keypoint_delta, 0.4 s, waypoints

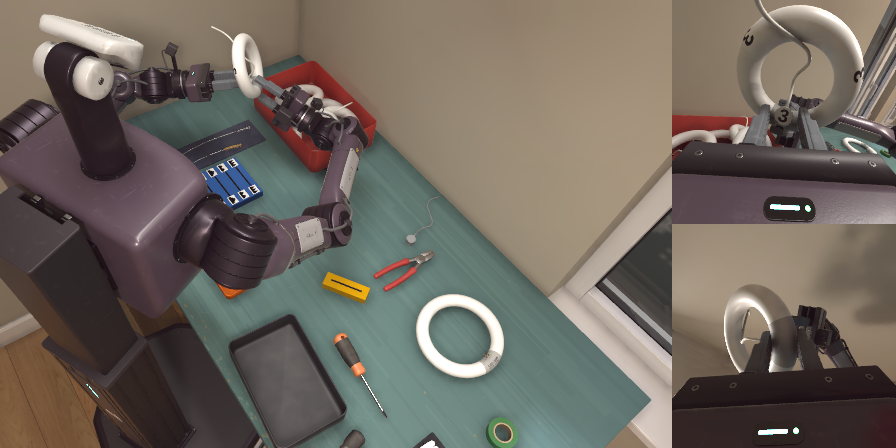R -119 883 1037, -86 -36 36, -38 93 2, 30. L -162 865 1039, 99 -13 9, 6 -23 -97, 34. Base. Camera 1134, 7 81 58, 100 -8 0

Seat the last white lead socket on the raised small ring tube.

R504495500487534503510480502 L477503498 B500500500
